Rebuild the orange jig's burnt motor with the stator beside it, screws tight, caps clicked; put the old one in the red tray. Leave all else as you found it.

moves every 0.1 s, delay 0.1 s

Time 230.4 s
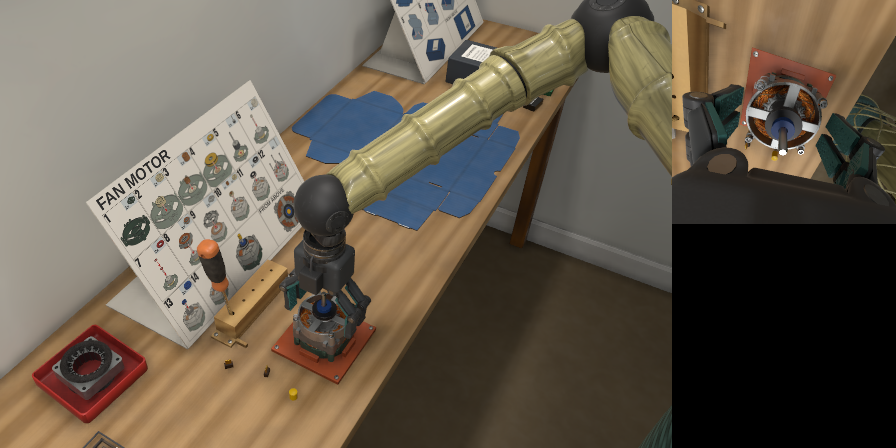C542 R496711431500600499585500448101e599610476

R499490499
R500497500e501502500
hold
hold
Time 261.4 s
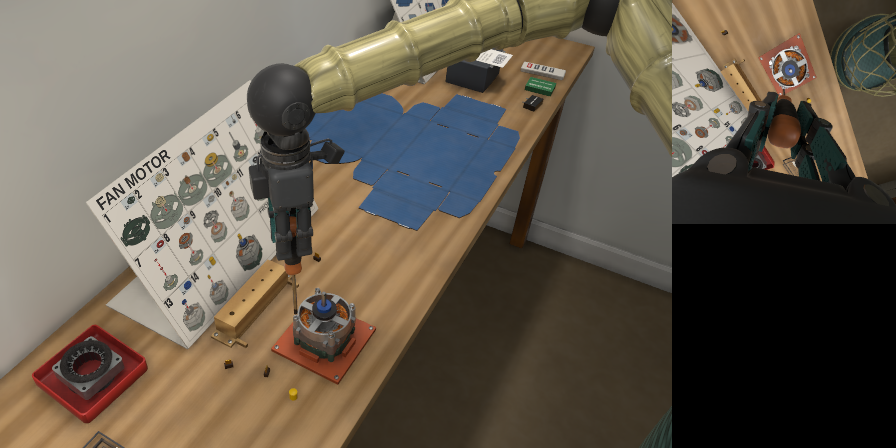C542 R484668428501600499543499410027e594596473

R500500499500448500500e500505501
R500499499500449500500
R500499499500449500500e500505501
R500499499500449500500
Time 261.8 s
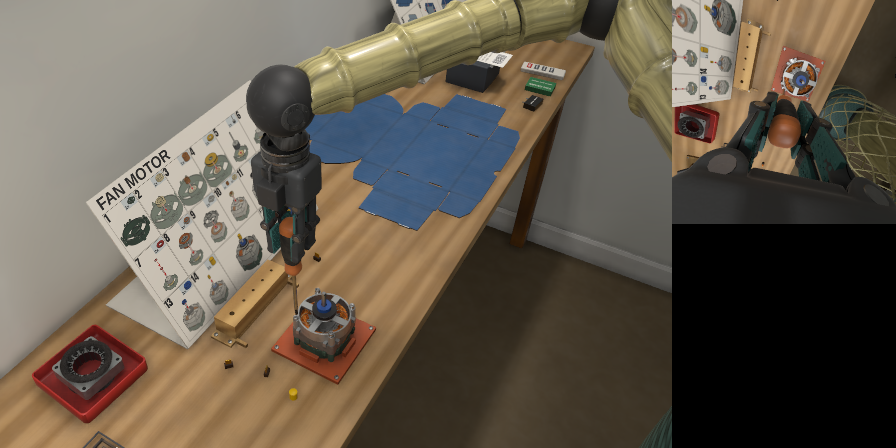C542 R484668428501600500594499467027e594598473

R500500499500448500500e500505501
R500500499500448500500
R501500499500448500500e501504501
R500499499500449500500
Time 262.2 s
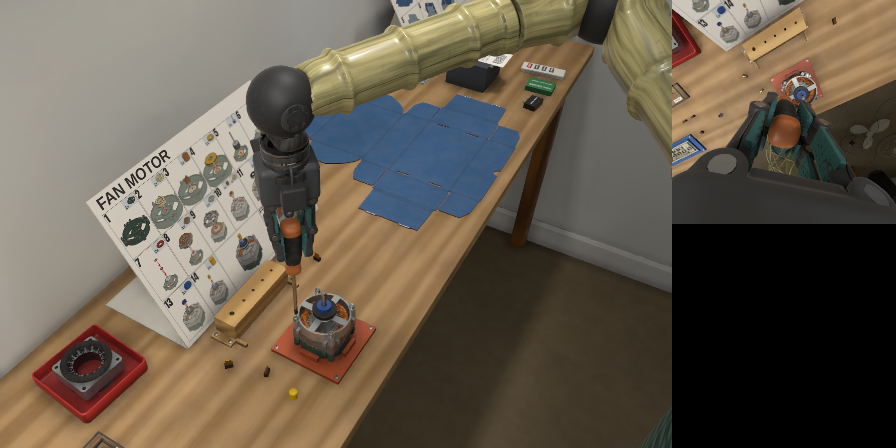C542 R484669428501600500590499543027e594599474

R500499500500449500500e501504501
R500499500500449500500
R500500499500453500500e501505501
R500500499500471500500
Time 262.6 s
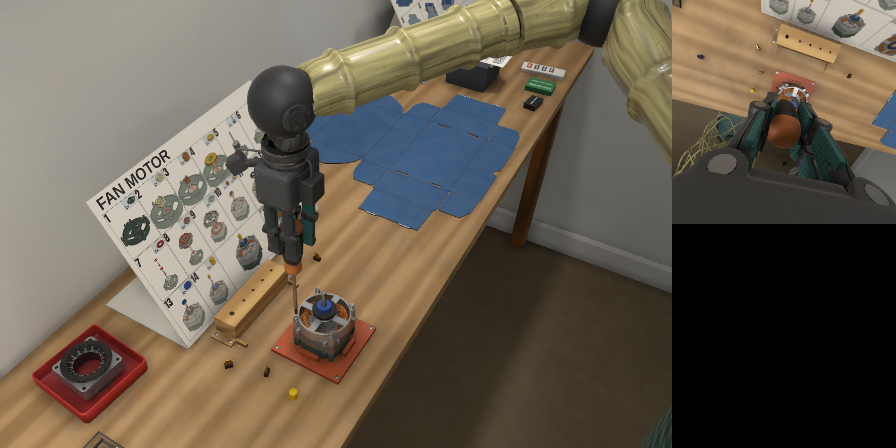C542 R484668428501600501537499593027e594601474

hold
hold
R500499499500500500500
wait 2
R500502499
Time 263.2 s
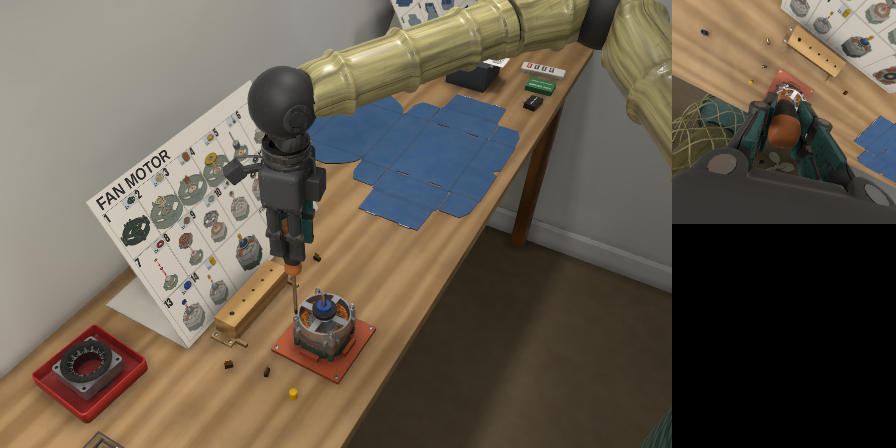C542 R484669428501600501529499596027e594601474

R500504499
R500505499
R500505499500505500500
R500503499500523500500
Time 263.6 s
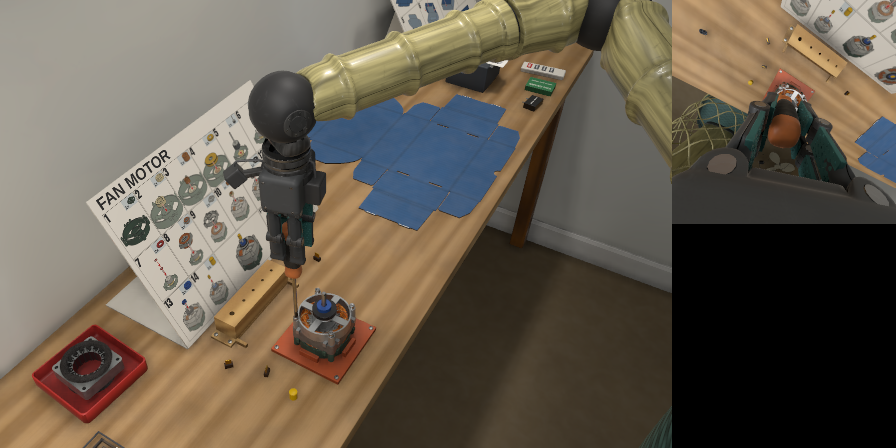C542 R484671428500600501532499595027e594601474

R500502500499541500500e501500500
R499502500499549500500
R499502500499551500500e500500500
R500502499500551500500
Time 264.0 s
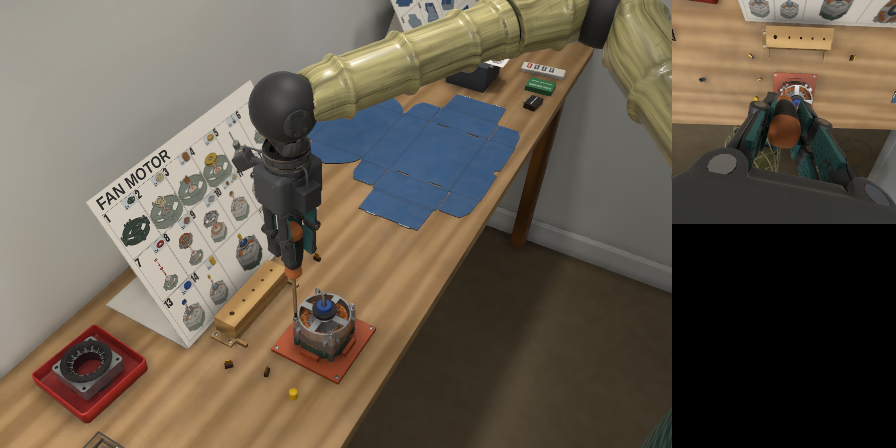C542 R484671428501600500584499555027e594600474

R500502499500551500500e501498500
R500502499500550500500
R499502500499550500500e501499500
R499502500499550500500
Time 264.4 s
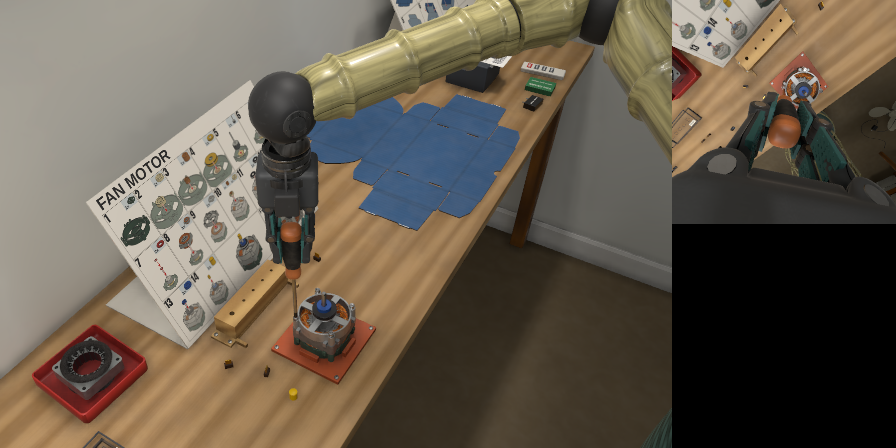C542 R484671428501600500598499482027e594599474

R500502499500551500500e500499500
R500502499500551500500
R500502500499551500500e502499500
R500502500499550500500
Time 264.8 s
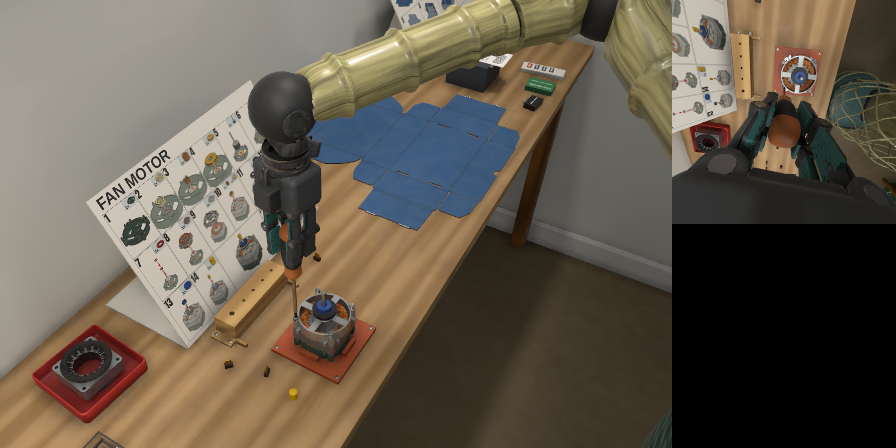C542 R484671428500600500559499419027e594597473

R500502500499551500500e501500500
R500502499500551500500
R500502499500551500500e501498500
R500502500499551500500
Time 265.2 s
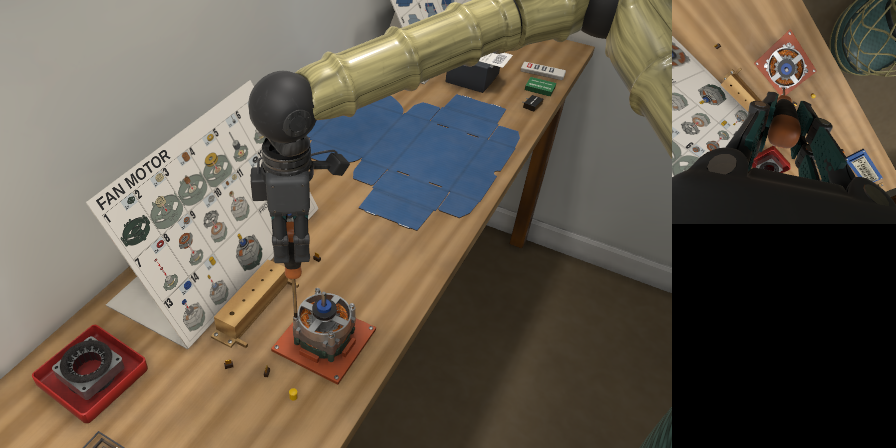C542 R484671428500600500487500401027e594596473

R500502500499550500500e502498500
R501502500499551500500
R501502499500551500500e502498500
R500502499500550500500
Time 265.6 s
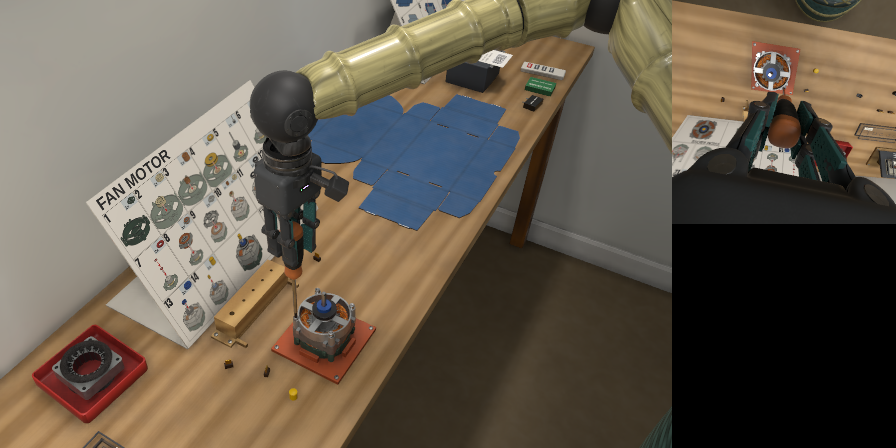C542 R484671428500600500422500437027e595594473

R500502499499550500500e499497499
R500502499499551500500
R501502499499551500500e499498499
R500502499499549500500
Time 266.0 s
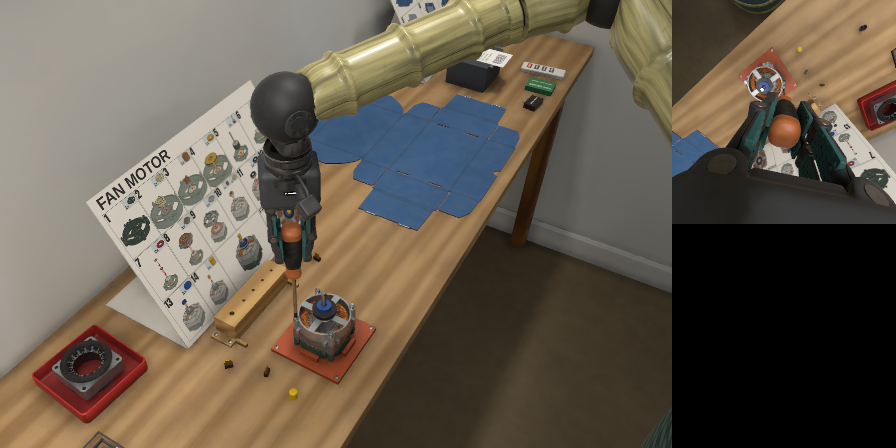C542 R484671428500600500400500508027e594592472

R500498499499533500500
R500492499e502498500
R500491499500489500500e502503501
R500495500500470500500
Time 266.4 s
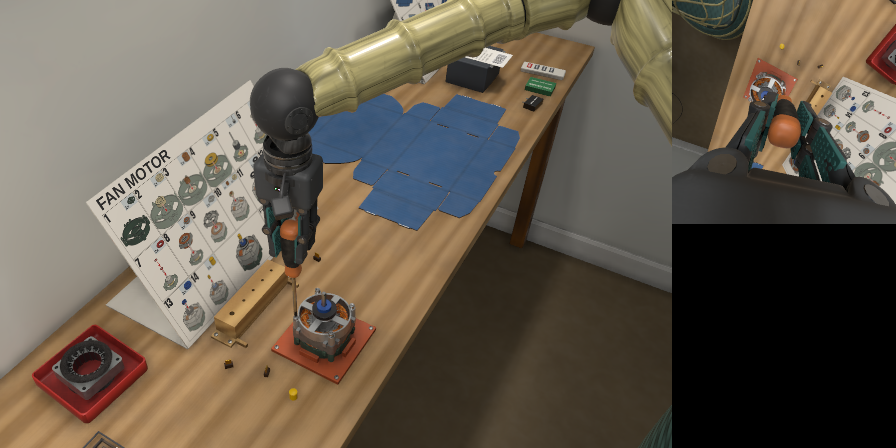C542 R484668428500600500404500529027e595591472

R499499500500458500500
R499499500500452500500e500505501
R500499499500449500500
R500500500500448500500e502506502
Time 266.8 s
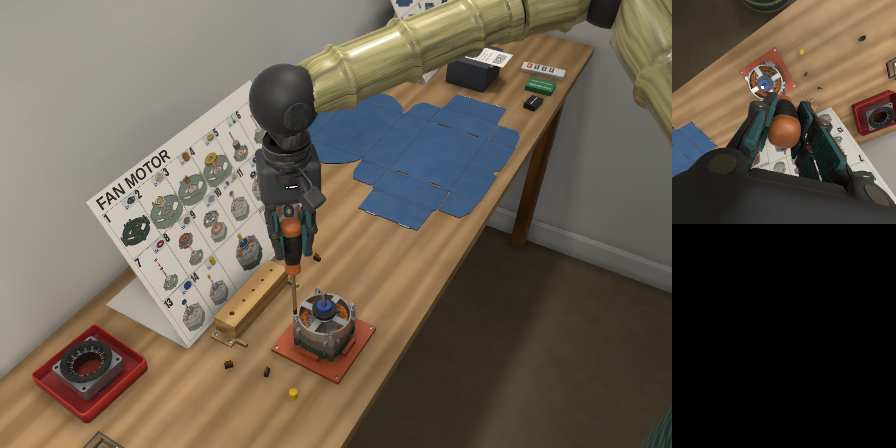C542 R484668428500600499408500461027e595593472

R500499500500448501500
R500500499500449500500e499506501
R500500499501449500500
R499500499500449500500e499505501
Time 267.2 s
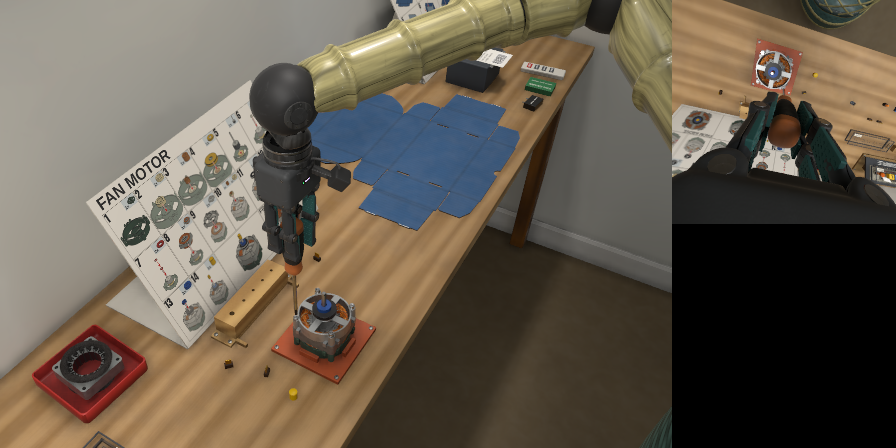C542 R484669429500600499462499408027e595595473

R499499499500448500500
R500500499500448500500e500505501
R500500499500448500500
R500500499500449500500e500505501
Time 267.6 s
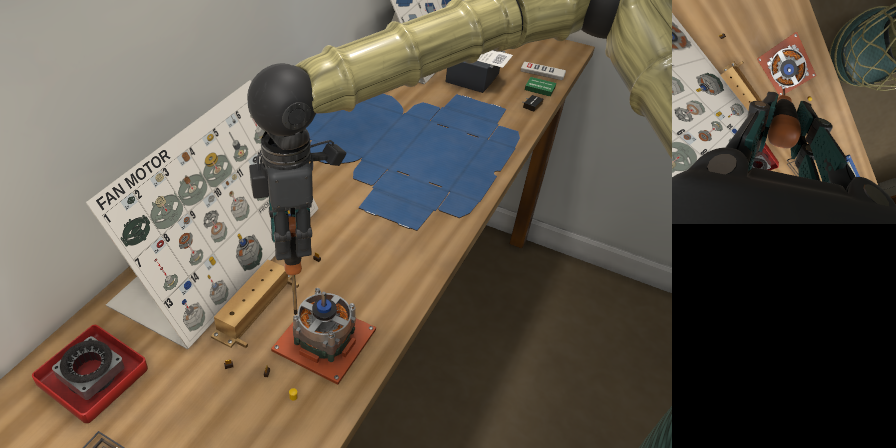C542 R484669428501600499539499408027e595597473

R500498499500449501500
R500499499500449501500e500506501
R500499499500449500500
R500501499500449500500e498503500
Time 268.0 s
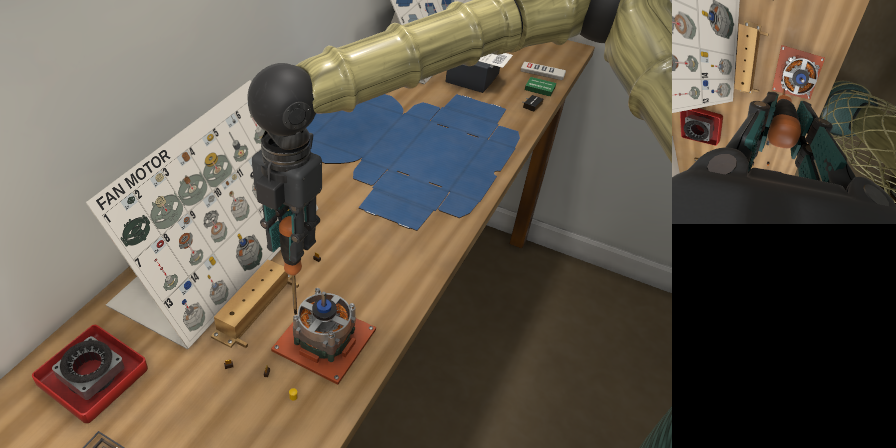C542 R484668428501600499592499461027e595599474

R500500499500449500500
R500499499501448500500e500505501
R500499499501448501500
R500500499500448500500e500506501
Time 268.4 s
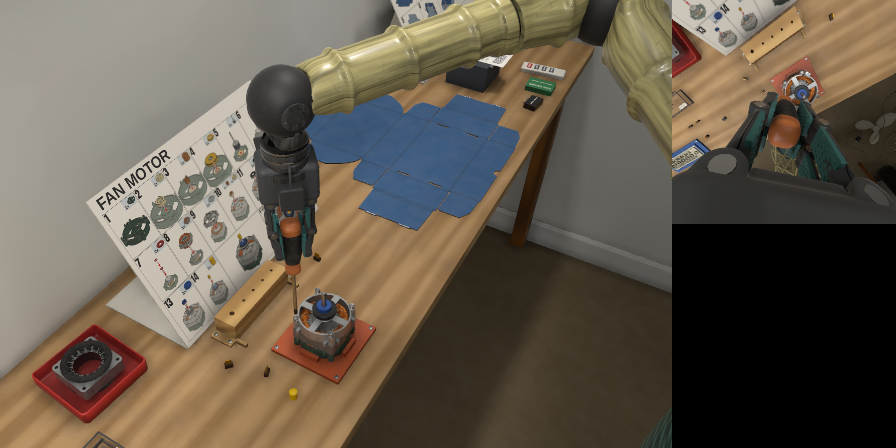C542 R484669428501600500593499537027e594600474

R500499499500449500500
R500500499500449500500
R501499500500450500500e502504501
R501499499500466500500
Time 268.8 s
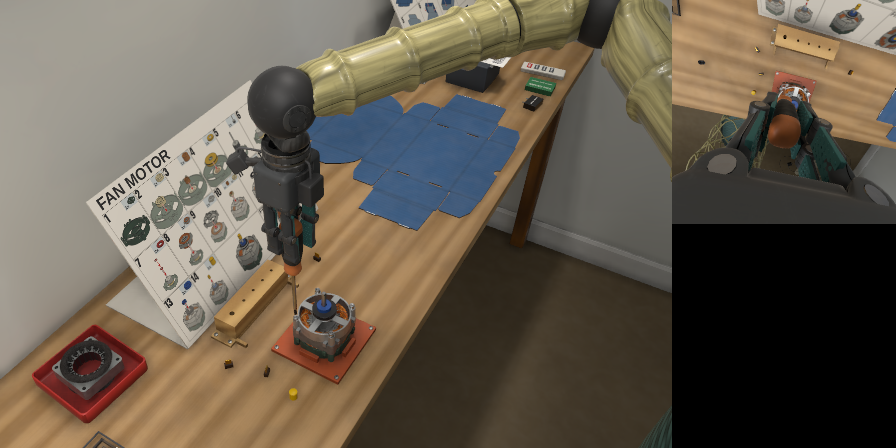C542 R484668428501600500541499591027e595601474

R500500500500486500500
hold
hold
hold
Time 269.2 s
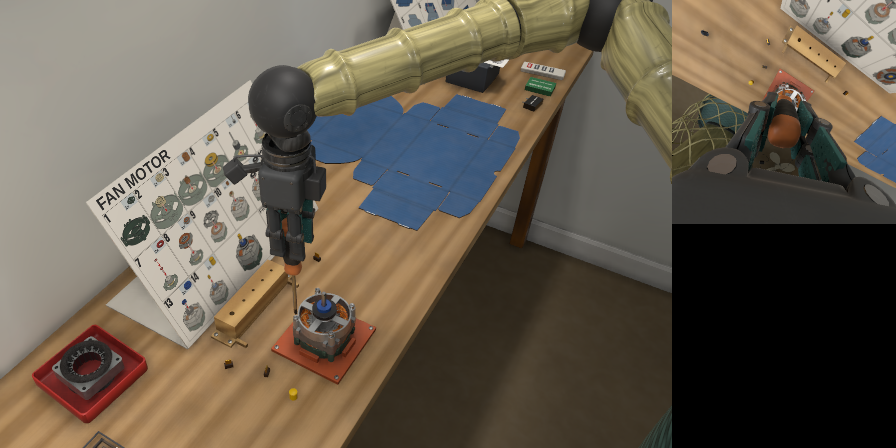C542 R484669428500600500529499596027e595602474

hold
hold
R501499499
hold
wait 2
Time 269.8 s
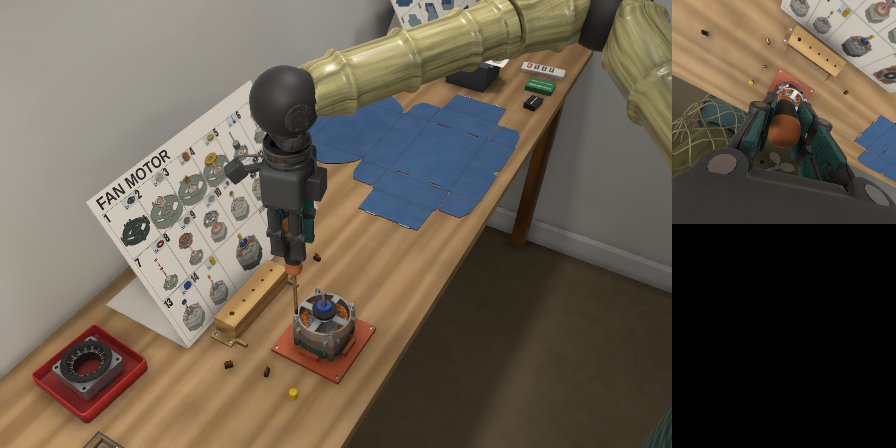C542 R485668428500600500529499596027e595602474

R499503499
R499505499
R499506499
R499506499500503500500
R499504499500521500500
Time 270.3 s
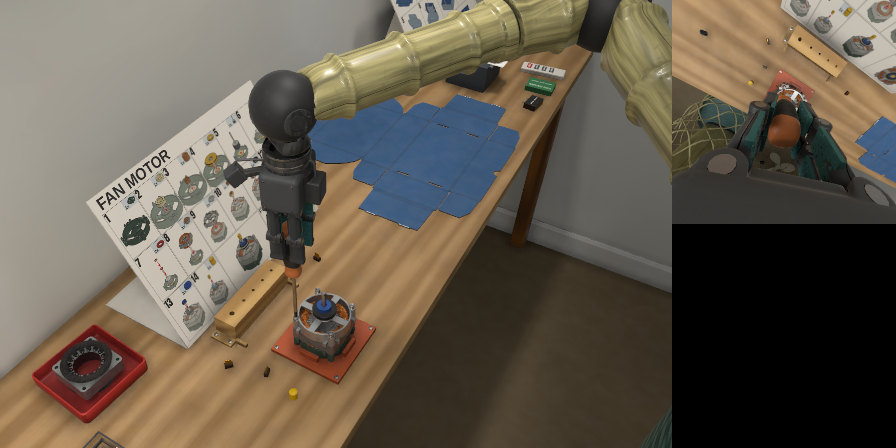C542 R484671428501600500530499595027e594602474

R500502499500541500500e500500500
R500502500499551500500
R500502500499553500500e501499500
R500502500500553500500
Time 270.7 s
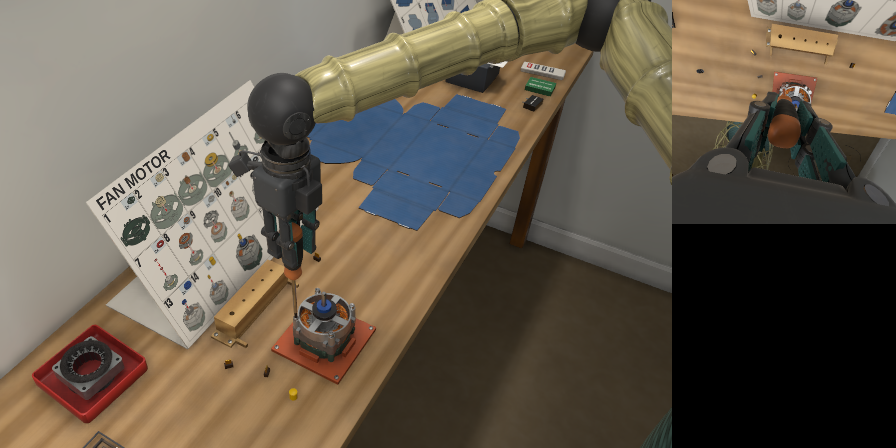C542 R484671428501600500579499562027e594601474

R499502499500552500500e500499500
R499502499500552500500
R500502499500552500500e501499500
R500502500499552501500
